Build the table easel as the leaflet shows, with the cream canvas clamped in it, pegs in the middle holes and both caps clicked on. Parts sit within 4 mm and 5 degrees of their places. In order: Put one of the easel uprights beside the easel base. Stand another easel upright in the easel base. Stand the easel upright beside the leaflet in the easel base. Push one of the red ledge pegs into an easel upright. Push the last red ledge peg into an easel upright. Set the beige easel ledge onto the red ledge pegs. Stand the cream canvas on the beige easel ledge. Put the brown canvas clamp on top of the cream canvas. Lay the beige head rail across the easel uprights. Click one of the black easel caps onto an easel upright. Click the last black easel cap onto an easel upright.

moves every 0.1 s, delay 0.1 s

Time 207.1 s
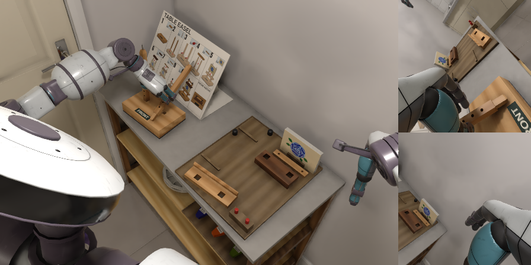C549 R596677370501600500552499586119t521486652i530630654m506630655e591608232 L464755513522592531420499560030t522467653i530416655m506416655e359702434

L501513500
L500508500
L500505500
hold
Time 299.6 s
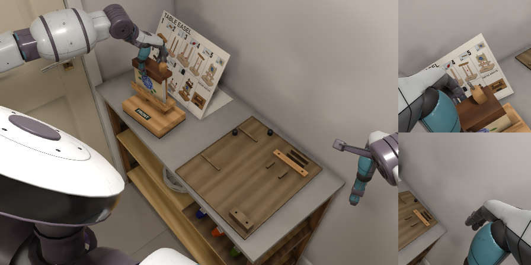C549 R596677370501600500552499586119t521486652i530630654m506630655e591608232 L457720521494600496432493427066t522486653i530399655m506399655e346656442

hold
hold
L500497500
L500493500
L499485499
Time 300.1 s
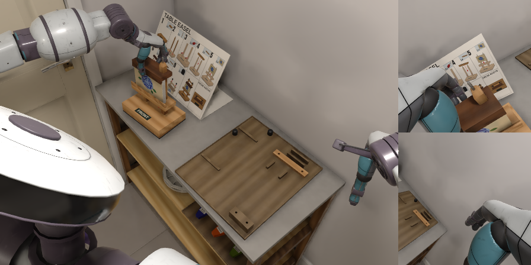C549 R596677370501600500552499586119t521486652i530630654m506630655e591608232 L457720521494600496432493427070t522488653i530397655m506397655e346656442

L497479497
L491475491
L484476484
L478478477
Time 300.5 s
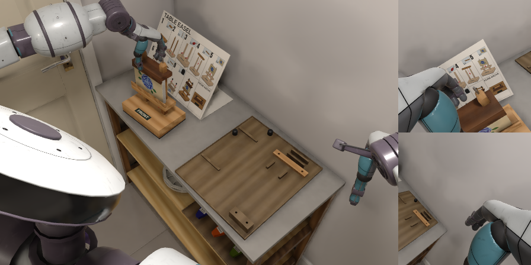C549 R596677370501600500552500586119t521486652i530630654m506630655e591608232 L455711518494600496432493427070t522488653i530397655m506397655e344654441

L475480473
L477484476e474492484
L483489482
L491494490
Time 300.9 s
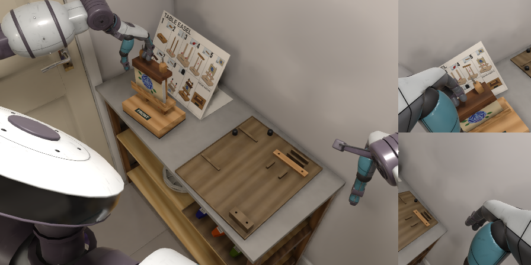C549 R596677370501600500552499586119t521486652i530630654m506630655e591608232 L446704509495600497432494427070t522488653i530397655m506397655e333651434

hold
L500500500
hold
hold
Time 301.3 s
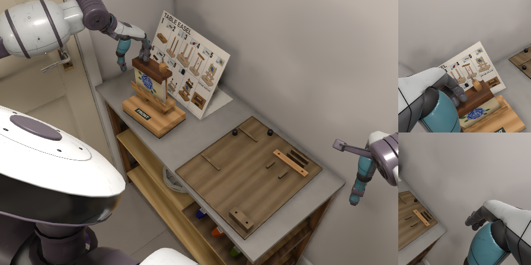C549 R596677370501600500552500586119t521486652i530630654m506630655e591608232 L444703507494600496432493427070t522488653i530397655m506397655e330651432

hold
Lt500504501i499495501m500509497
Lt500512501i496486501m500531482
Lt500516501i493482500m501544459
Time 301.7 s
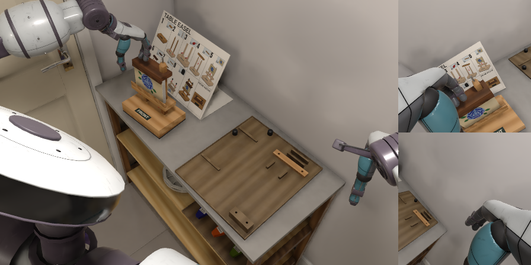C549 R596677370501600500552499586119t521486652i530630654m506630655e591608232 L444703507494600496432493427072t521490654i529393655m506402653e330650432

Lt500517499i493484498m502535451
Lt500515498i495488497m502518459
hold
Lm501502491
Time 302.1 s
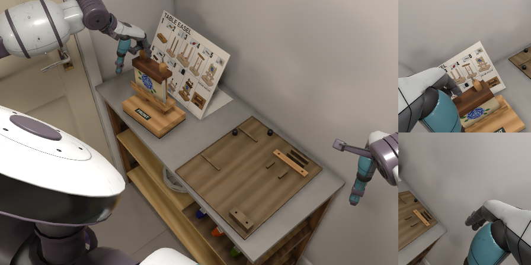C549 R596677370501600500552499586119t521486652i530630654m506630655e591608232 L444703507494600496432493427081t521510653i522373653m508445599e330651432

Lm500500497
hold
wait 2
L503492499t500493502i500509502
L506483498t500489502i500512502
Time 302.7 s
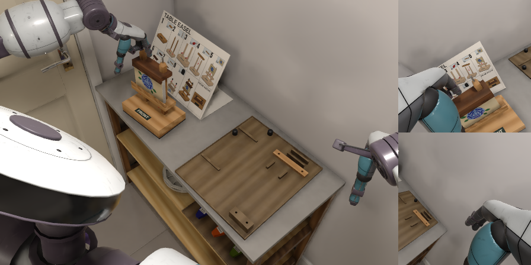C549 R596677370501600500552499586119t521486652i530630654m506630655e591608232 L444703507494600496432493427084t521513652i521371653m508445593e330651432

L511469496t500487501i500514501
L515464495t500489500i500511500
L522468493t500491500i500510500
L528480491t500491500i500510498e518491511
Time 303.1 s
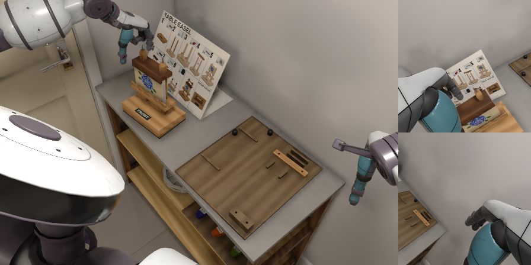C549 R596677370501600500552499586119t521486652i530630654m506630655e591608232 L449690506495600496432493427061t522499654i521388655m508445593e333648434

L535501489500501500500t500491499i501511492e522496513
L540517488t500490495i502511486e523501513
L542530486t501490489i503509483
L544531486t502490485i502509489
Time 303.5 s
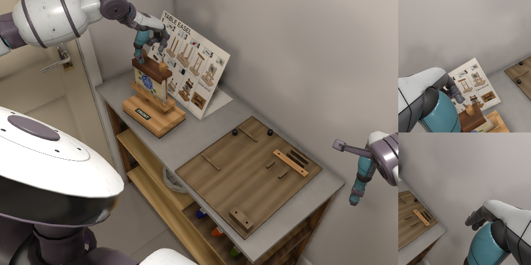C549 R596677370501600500552500586119t521486652i530630654m506630655e591608232 L464692501495600496431493428041t522486651i523404644m508445593e341647439

L544533486500501500500t502493486i502509495
L544533486t501492490i500504499
L544533486t500495494i500503499e532510513
L544533485501501499500t500497498e533509512
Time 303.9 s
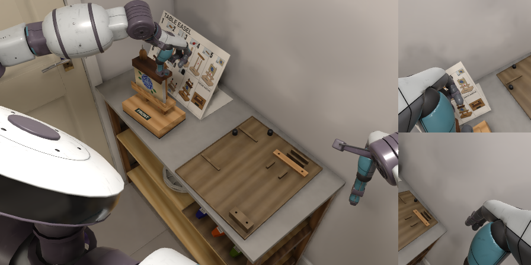C549 R596677370501600500552500586119t521486652i530630654m506630655e591607232 L481705495494600496430493428025t524475635i525413636m508445593e354651445

L544532485t500499499i500502500
L544532485t500499500
L544532486t500496500
L544533486t500497499i500502499m500500499e539515508
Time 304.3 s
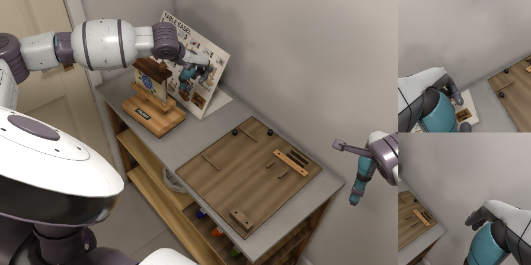C549 R596677370501600500552500586119t521486652i530630654m506630655e591607232 L502720488495600496430493429022t524472633i525414635m508445593e372658450

L545532486500501499500t500499500i500500499e540514507
L545531485e541515505
L545530485501501499500t500499500i500499500e542517503
L545530485m500500501e543517501
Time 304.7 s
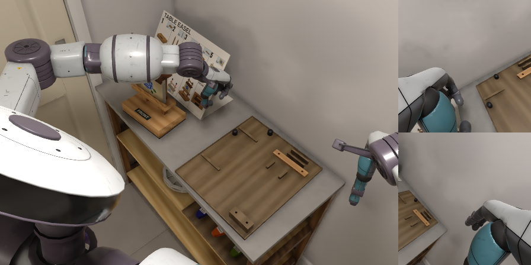C549 R596677370501600500552500586119t521486652i530630654m506630655e591608232 L518731483495600496429493430020t524471633i525415635m508445592e385662452

L545531485501501500500e544518500
L546530485e544518498
L546530485501501499500e544518495
L546530485e544518493
